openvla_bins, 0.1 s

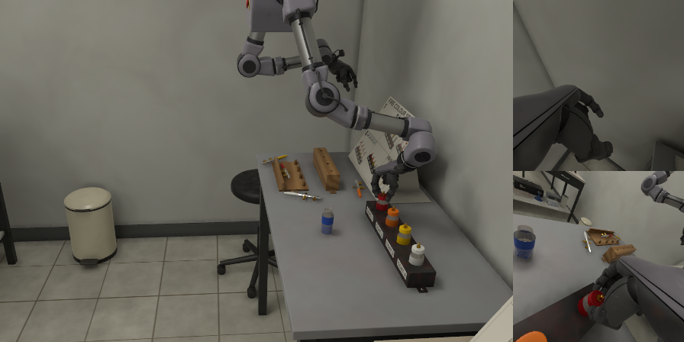R 405 79 1601, -2 91 41, -57 -35 74, 23, tips 14 28 124, 22 66 125, 5 66 125, -11 40 60, -27 38 55. L 413 -368 2191, 37 92 13, -57 34 -75, 28, tips 15 -17 125, 23 -76 126, 5 -43 74, -11 -40 66, -27 -38 59. Base. Camera 826, 1 -91 -42

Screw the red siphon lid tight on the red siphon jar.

128 128 128 128 128 128 22 128 128 128 128 128 128 128 128 128 128 129 127 128 129 127 128 128 128 128 128 128 74 128 128 128 128 128 128 128 128 128 128 128 128 128 128 128 128 128 128
